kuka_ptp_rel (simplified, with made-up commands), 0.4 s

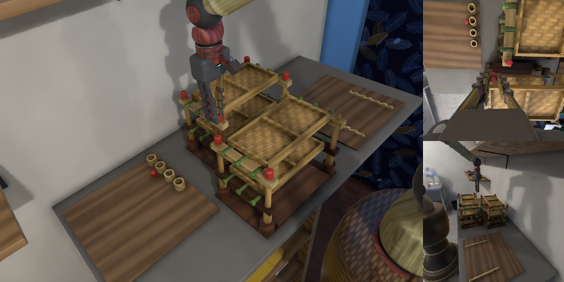R joints -10 2 28 90 0 59 6, 562 91 302, 1 0 -100, 7 -100 0, 19. Torso joints 242. Base. Camera 25 516 811, 60 -44 -67, -66 -74 -10

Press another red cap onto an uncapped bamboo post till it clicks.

PTP_REL {A1 10.12, A2 -3.54, A3 0.02, A4 3.14, A5 0.18, A6 0.52, A7 4.10}
GRIP(7.8)
